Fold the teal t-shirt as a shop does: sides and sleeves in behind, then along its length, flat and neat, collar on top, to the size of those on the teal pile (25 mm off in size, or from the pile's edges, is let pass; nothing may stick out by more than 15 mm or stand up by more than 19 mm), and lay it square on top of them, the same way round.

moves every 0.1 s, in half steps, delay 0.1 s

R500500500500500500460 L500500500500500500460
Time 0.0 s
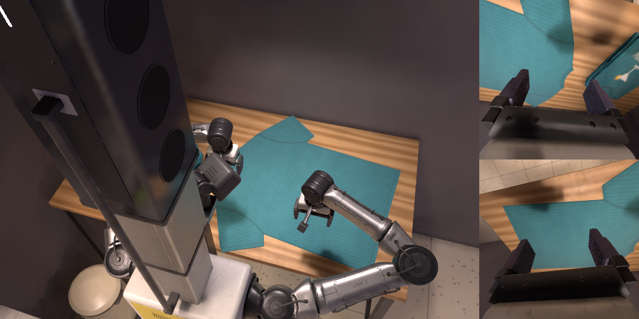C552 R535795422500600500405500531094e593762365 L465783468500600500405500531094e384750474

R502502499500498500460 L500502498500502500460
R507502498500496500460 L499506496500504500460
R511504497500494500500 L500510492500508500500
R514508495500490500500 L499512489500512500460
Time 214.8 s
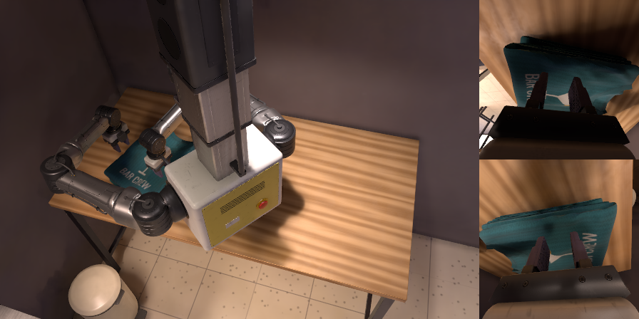C552 R399821498500600500440500420038e457759552 L352821531500600500560500580038e332760453

R512468517 L516470520
R514470518 L515472522
R514476518 L516476520
R513480516 L514482518
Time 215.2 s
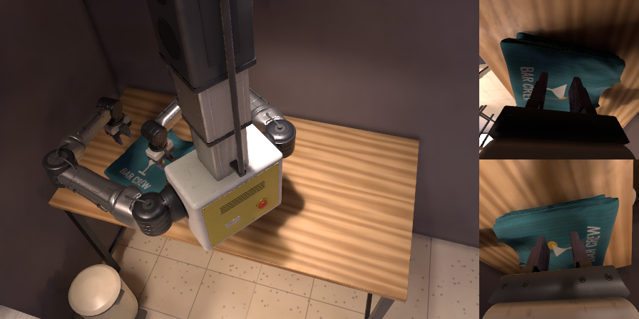C552 R403814502500600500440500420038e463754555 L356814536500600500560501580038e334757458

R509486513 L509488513
R504492507 L506492508
R501498502
hold
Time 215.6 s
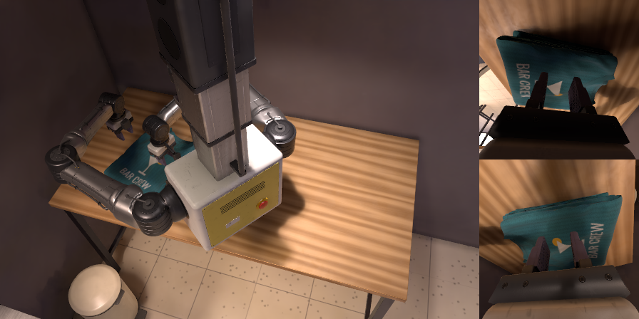C552 R404812504500600500440500420038e465753557 L358812538500600500560500580038e336756460

R500500500 L500500500
hold
L500500502500500500511
L501502502
L505504505502498499500
L508508510
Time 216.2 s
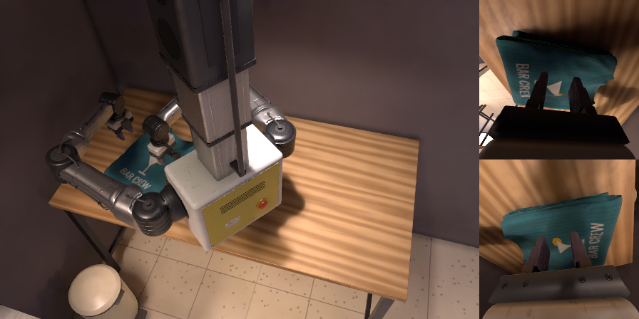C552 R404812504500600500440500420038e465753557 L358812539500600500560500580040e336756460

L511510513500500500500
L516514518
L517518521
L517522521
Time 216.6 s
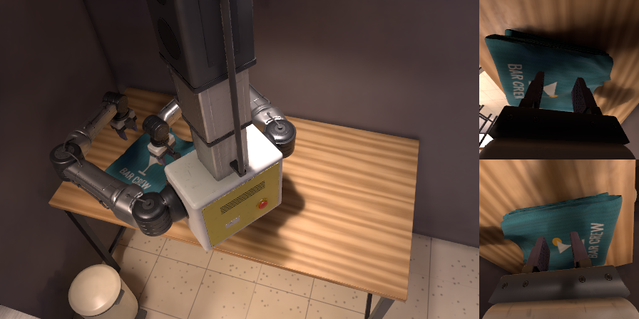C552 R404812504500600500440500420038e465753557 L361815542500600500559500580049e338758463

L516524520
L514524518e516506518
L511524515
L509526513
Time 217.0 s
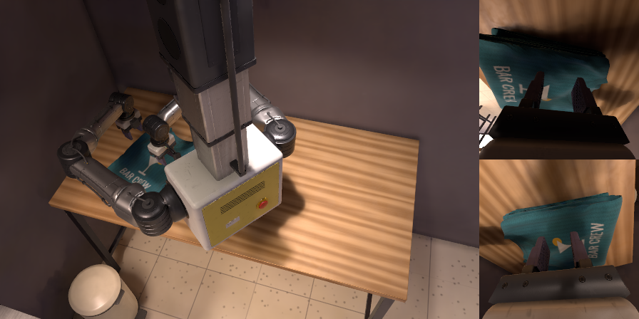C552 R404812504500600500440500420038e465753557 L364820547500600500559500580049e342761469

L508530508
L506530508
L506532508
L504534507
